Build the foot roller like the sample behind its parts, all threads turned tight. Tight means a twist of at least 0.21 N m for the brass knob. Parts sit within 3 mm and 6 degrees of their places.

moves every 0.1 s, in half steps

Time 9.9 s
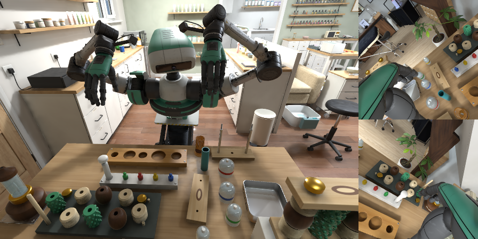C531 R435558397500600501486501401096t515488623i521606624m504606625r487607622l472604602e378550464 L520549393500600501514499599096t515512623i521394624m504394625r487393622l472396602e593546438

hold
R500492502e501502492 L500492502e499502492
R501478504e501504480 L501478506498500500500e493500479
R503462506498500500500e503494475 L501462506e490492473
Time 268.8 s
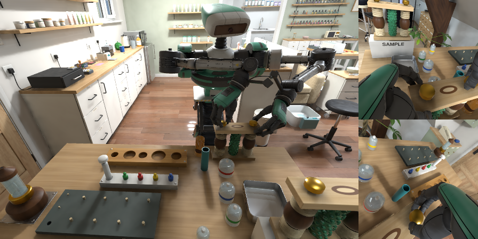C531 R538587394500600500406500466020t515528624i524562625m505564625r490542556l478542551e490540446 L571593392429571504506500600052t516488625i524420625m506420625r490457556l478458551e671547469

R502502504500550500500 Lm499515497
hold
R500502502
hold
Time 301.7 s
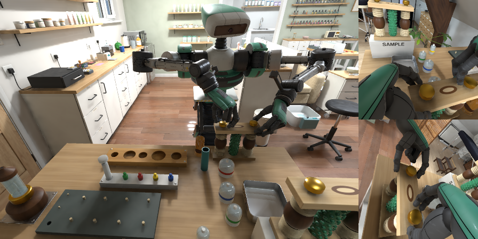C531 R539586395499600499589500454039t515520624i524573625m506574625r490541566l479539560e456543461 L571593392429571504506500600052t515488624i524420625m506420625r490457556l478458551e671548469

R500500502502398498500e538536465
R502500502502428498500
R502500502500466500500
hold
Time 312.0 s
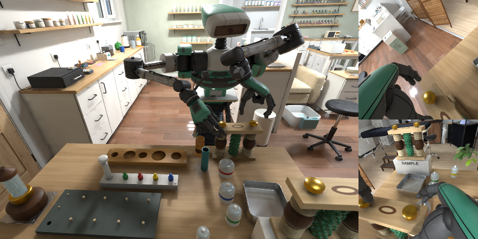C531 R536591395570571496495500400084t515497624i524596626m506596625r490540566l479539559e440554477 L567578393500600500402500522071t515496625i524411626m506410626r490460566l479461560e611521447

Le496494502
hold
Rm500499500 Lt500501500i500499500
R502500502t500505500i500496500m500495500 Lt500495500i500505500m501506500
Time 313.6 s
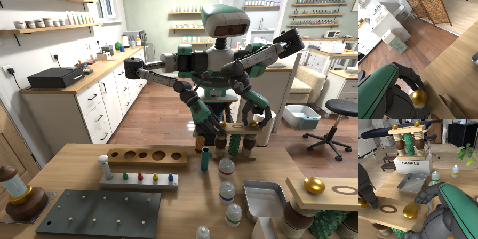C531 R536592395571570496495500400057t515510624i524581626m507582625r490540566l479539559e440555477 L568589391500600500402500522038t515480625i524427625m507427625r490460566l479461560e611525445

Rt501511499i500496499m500494499r500500499l500500499
Rt501523497i499490499m499489498r500500497l500500497 L500500500
Rt502530494i499486498m499485496l501500497
Rm499486497r500500497 Lt500499500
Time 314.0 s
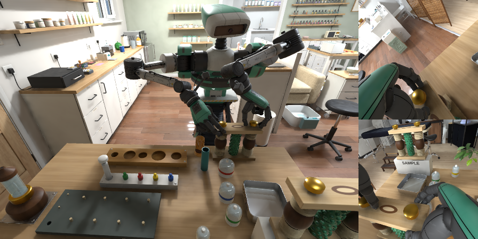C531 R536592395571570496495500400052t515513624i524581625m506581625r490540563l479539557e440555477 L568589391500600500402500522038t515480625i524427625m507427625r490460566l479461560e611525445

Rt502530494i499484498m500484497r500500497l501501498 L500496502t500494500i500504500m500504500
Rt502529494l500500498 L500490502
Rr500500497l500500498 L500488502t500495500i500504500m500504500
Rm499485496r500500497l500500498 Lt500495500i500504500m500504500
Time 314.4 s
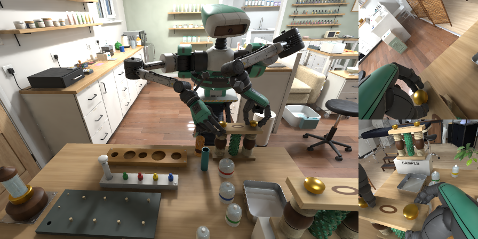C531 R536592395571570496495500400052t515513624i524580625m507580625r490540560l479540554e440555477 L568587391500600500402500522028t515474625i524431625m507431625r490460566l479461560e611525445

Lt500495500i500504500m500504500
Rr500501498l500501498 Lt500500499i500505500m500504500
Lt500501499i500505500m500499500
Lt500498499i499500500m499500500
Rr499501499l500501499 L500500500t501487498i499503499m500504499r500500499l500500499
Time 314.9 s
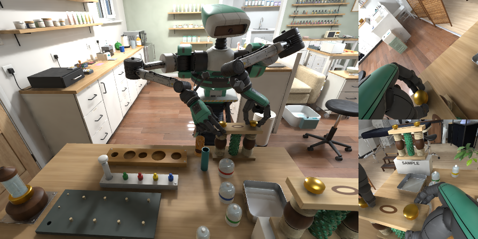C531 R536592395571570496495500400052t515513624i524580625m506580625r491541558l479541552e440555477 L568587391500600500402500522026t515475624i524435626m506433625r490460566l479461560e611525445

L500502500t502479495i499507498m500509497r500500497l501500497
L500502500500526500500t501484496i500506498m500506498
Rr500501499 L502500498500568500500t501484495i499507498m499507497r500500497l501499497
L502500498500598500500t501482495i499507498m499508497r500500497l501500497
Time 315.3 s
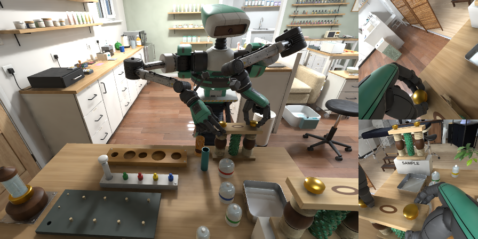C531 R536592395571570496495500400052t515513624i524580625m506580625r490542557l478542551e440555477 L568588391500600500409500541021t515471624i524436625m506434625r490460563l479461557e616524446

L502500498500608500500m500508497l500500498
L502500498500610500500t501479493i499508497m500509497r500500497l500500498
L502500498498610500500t501477492i499509497l500500498
L500500500498610500500t501476491m500510496r500499497l500499498
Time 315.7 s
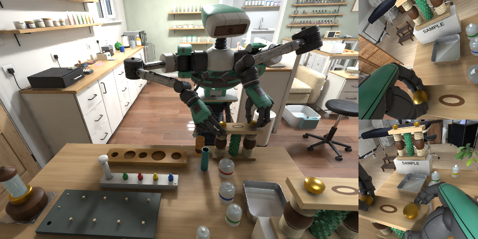C531 R536592395571570496494500400052t516513624i524580625m506580625r490542556l478542551e440555477 L568588391500600500463500593020t516471624i524437625m506435625r490460559l479460554e635524450

L500502500500612500500t501476492i498509497l500499498
L500502500502612500500
L500502500500612500500r500499499l500499499
L500502500500610502500
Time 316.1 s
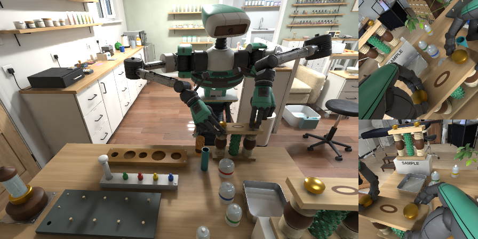C531 R536592395571570496494500400052t516513624i524580625m506580625r490542556l478542551e440555477 L568588392501600500539499592020t516471624i523437625m506435624r490459557l479459552e652532455

L502502500502610502500
Rt500530494r500501499 L502502500502610502500r499499499l500499499
L500502500500612502500
L500502502500612502500
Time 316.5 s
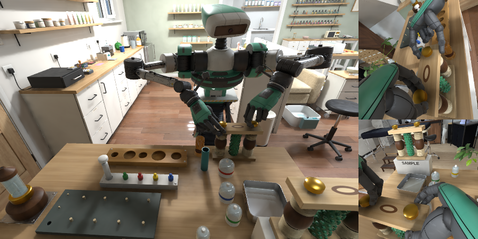C531 R536592395571570496494500400052t515513625i524580625m506580625r490543556l478542551e440555477 L568588392501600500592499539020t516471624i523436625m506435624r490458556l478458551e654543453

L500502502502612502500
L498502502502612502500t499477492r500499500
L498502502502612502500
L498502502502586500500
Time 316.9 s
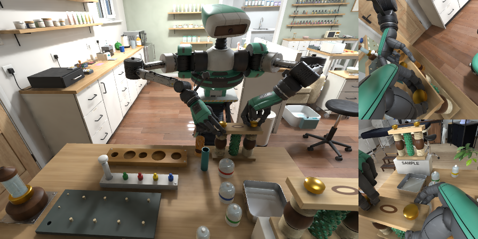C531 R536592395571570496494500400052t515513624i524580625m506580625r490543556l478542551e440555477 L568588392500600499593500463020t516470624i523436625m506435624r490457556l478458551e640550444

L496502502502544500500
hold
L499502504
hold
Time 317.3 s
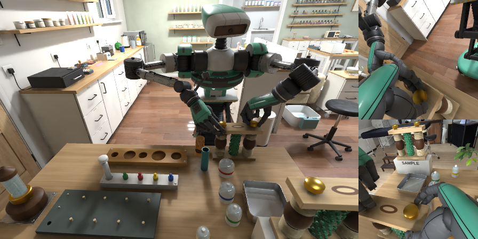C531 R536592395571570496494500400052t515513624i524580625m506580625r490543556l478542551e440555477 L568588392499600499584500446020t515470624i523436625m506435624r490457556l478458551e634551442

Lt500479493
Lt500489497i500504499m500505498
L496502502502500498500t501500500i500499500m500500501
Lt500501500m500499500
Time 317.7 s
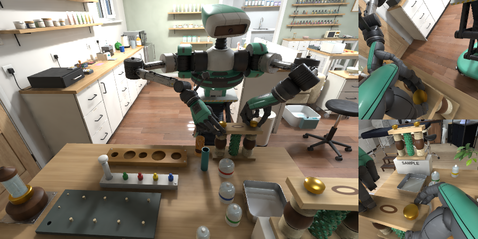C531 R536592395571570496494500400052t515513624i524580625m506580625r490543556l478542551e440555477 L568588392500600500584500446023t516473624i524436625m506434625r490457556l478458551e634551442

Lt500501500i500498500m500498500
L498502500502472500500t500501499i500497500m500497499e528494511
L498500500502430500500t500502500i500496500m500496500
L500498500500400500500t500506500i500494501m500494501r500500503l500501501
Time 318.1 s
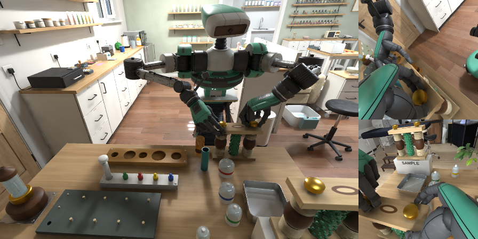C531 R536592395571570496494500400052t515513624i524580625m506580625r490543556l478542551e440555477 L568589392501600501597499474029t515475624i523432625m506430624r490457556l478458551e640550444

L500496502498390500500i500495501m500496501r500501504l501502505e587478547
L500496500498392500500i500496500r500502507l500502504
L498496498498396502500t500501500i500498500l501502506
L498498498498398502500r500500503e530454530
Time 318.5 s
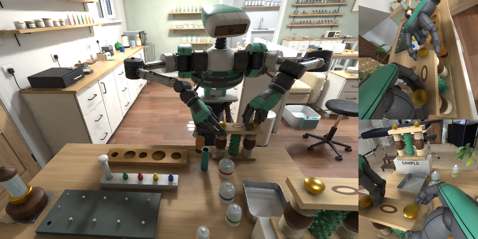C531 R536592395571570496494500400052t515513624i524580625m506580625r490543556l478542551e440554477 L568588392500600501589499546038t515480624i524427625m506427625r490459563l478461557e654545453

Re500492500 L500496498498398502500r500500502l501500504
L500496500498398502500r500500502l500500502
L498496500498396502500
L498500500500394500500r500501501
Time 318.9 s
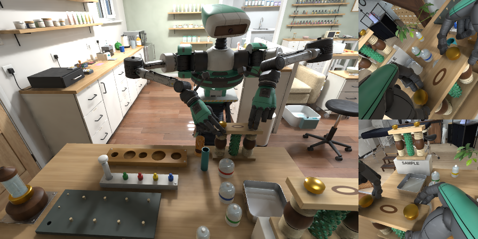C531 R536592395571570496494500400052t515513624i524580625m506580625r490543556l478542551e440553477 L568588392499600500537500593038t515480624i524427625m506427625r490459565l478461559e654535455

L498498498500392500500r500501501
L500496498500390500500e419460470
L500498500500390500500
L500496500500388498500
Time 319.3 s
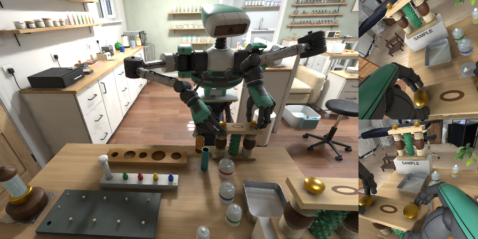C531 R536592395571570496494500400052t515513624i524580625m506580625r490543556l478542551e440553477 L568588391498600499462500593038t515480624i524427625m506427625r490460566l478461559e640527450

L500502502502388498500e397496467
L500500502502388500500e398498475
Rt500530494m500485497 L499500504504390499500e399496485
L499498506504400499500
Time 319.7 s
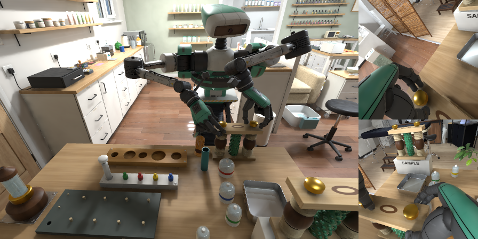C531 R536592395571570496494500400052t515513624i524580625m506580625r490543556l478542551e440553477 L568588391499600499408500539038t515480624i524427625m506427625r490460566l478461559e620527445

L499498504502438498500e447506495
hold
L500500502500496500500
hold
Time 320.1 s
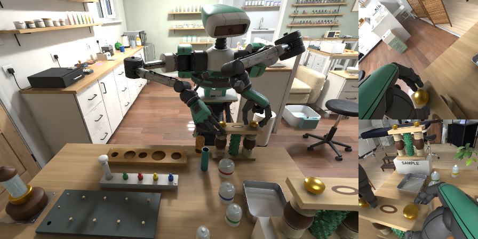C531 R536592395571570496494500400052t515513624i524580625m507580625r490543556l478542551e440553477 L568587391500600499402500521038t515480624i524427625m506427625r490460566l478461559e613527444

hold
Lt500497500i500503500m501503500
Lt500495500i500505500m501505500
L498498498i500505500m500505500
Lt499496500i500505500m500505500
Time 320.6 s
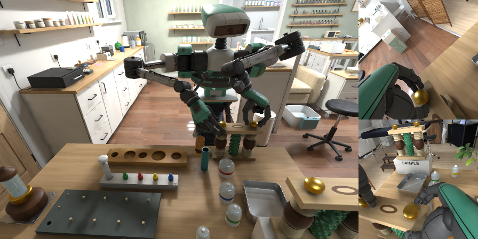C531 R536592395571570496494500400052t515513624i524580625m507580625r490543556l478542551e440553477 L568587391500600499402500521029t516476624i524431625m507432625r490460566l478461559e613527444

Lt499496500i500505500m500505500
Lt500496500i500505500m500501500
Lt500499500i500501500m500501500
L500500500t501490498i499505499m500506498r500500499l501500499
L500502500t502482495i499509497m499510496r500500497l501500497
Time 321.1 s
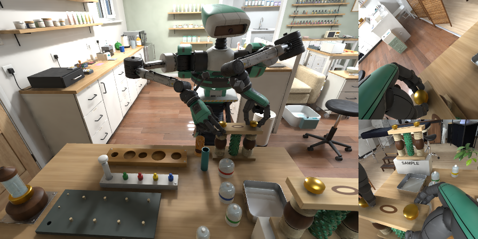C531 R536592395571570496494500400052t515513624i524580625m507580625r490543556l478542551e440553477 L568587391500600499402500521024t515473624i524435626m507434626r490460565l479461559e612527444

Lt501483495
L500502500500510500500t501483495i499510497m500510497r500500497l501500497
L500502500500548500500m500509497r500500497l501499497
L500502500500586500500
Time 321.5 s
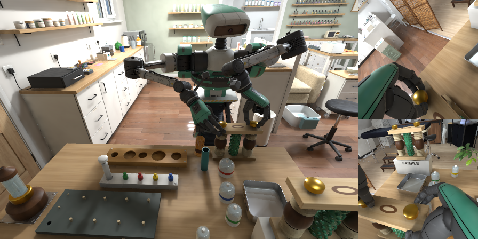C531 R536592395571570496494500400052t515513624i524580625m507580625r490543556l478542551e440553477 L568588391500600499409500541022t515472624i524436625m506435625r490460561l479460555e615527445

L500500500500606500500t502481494i498510497m500510496r500500497l500500498
L500500498500610500500t502478493i498511497m500511496r500499497l500500498
L500500498500610500500t502476492i498512497m500512496l500500498
L500500500500610500500r500499498l500499498
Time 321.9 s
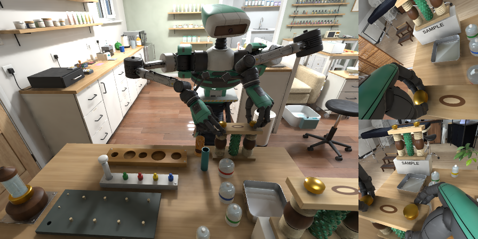C531 R536592395571570496494500400052t515513624i524580625m507580625r490543556l478542551e440553477 L568588391500600500464500593021t515472624i524437625m506436625r490459558l479460553e634526449

L500500500500610500500r500499498
L500500500500610500500t502475491i498511496l500499499
L500502500502610500500
L500502502502610500500r499499499l500499499
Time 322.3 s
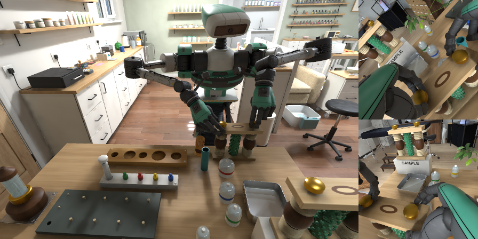C531 R536592395571570496494500400052t515513624i524580625m507580625r490543556l478542551e440553477 L568588392501600501531499595021t515472624i524437625m506436625r490459557l479459551e651534454

L500502502502610502500
L500502502502610502500
L500502502502610502500
L500502502502612500500
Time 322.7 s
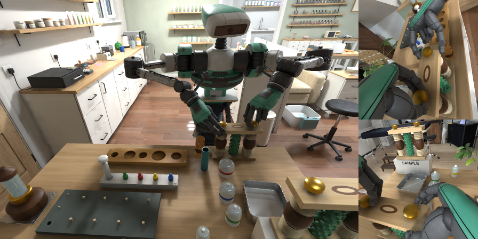C531 R536592395571570496494500400052t515513624i524580625m507580625r490543556l478542551e440553477 L568588392500600500592500539021t515472624i524436625m506436625r490458556l478458551e655544453

L500502502502612500500
L501502504502612502500
L501504504502612502500
L501504504500602500500
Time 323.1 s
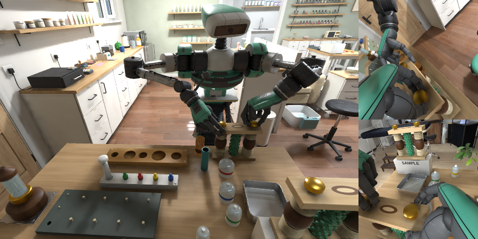C531 R536592395571570496494500400052t515513624i524580625m507580625r490543556l478542551e440553477 L568588392500600500596501472021t515472624i524436625m506436625r490458556l478458551e642551445

L501502504500564498500
L501502504502526498500
hold
hold
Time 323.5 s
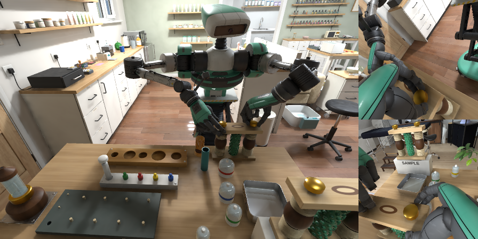C531 R536592395571570496494500400052t515512625i524580625m507580625r490543556l478542551e440553477 L568588392499600501584501446021t515472624i524437625m506436625r490458556l478458551e634552442

L500500500500500500500
hold
hold
hold
L500500500500500500500
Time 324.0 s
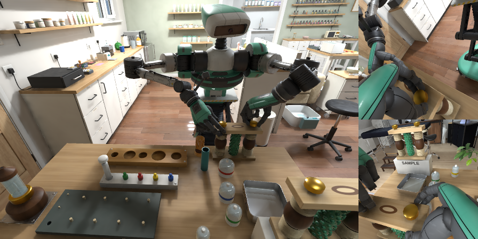C531 R536592395571570496494500400052t515512625i524580625m507580625r490543556l478542551e440553477 L568588392499600501584501446021t515472624i524436625m506436625r490458556l478458551e634552442

hold
hold
hold
L500500502499500496500t502478493i498511497m500510496r500499500
L499502504497500494500t501490498i499505499m500505499
